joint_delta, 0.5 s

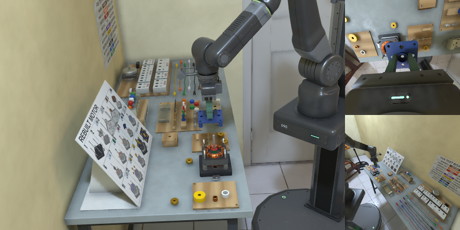R joints 15 31 93 0 57 32, 475 -183 184, -1 0 -100, -74 -68 1, 30. Torso joints 492. Base. Camera 1355 616 826, -58 -66 -47, -71 70 -9

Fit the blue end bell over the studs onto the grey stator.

R432527470502500557491 B500500500
